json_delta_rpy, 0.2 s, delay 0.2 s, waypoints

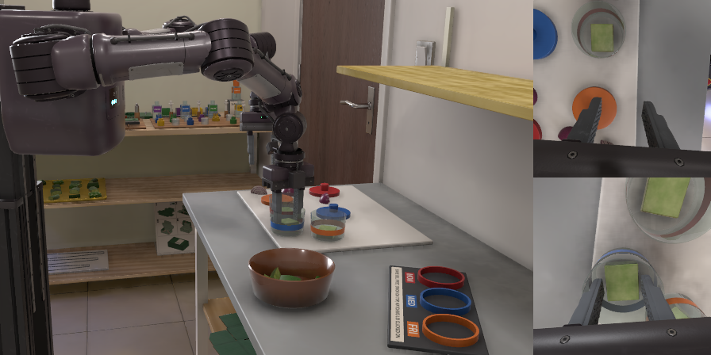R 497 80 48, 0 -1 -100, 87 50 0, 42. L 439 270 136, 3 -19 -98, -99 -17 0, 46. Base. Camera 435 -1265 490, 1 97 -25, 100 0 2

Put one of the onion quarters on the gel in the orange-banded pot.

{"right": {"position": {"x": -0.3, "y": 0.3, "z": 15.5}, "rotation": {"roll": 0.4, "pitch": 0.0, "yaw": -0.4}}, "left": {"position": {"x": -0.7, "y": 19.5, "z": -10.8}, "rotation": {"roll": 1.7, "pitch": 1.7, "yaw": 10.1}, "grip": 0.36}, "base": {"forward": 0.0, "left": -0.3, "turn_left": 0.0}}
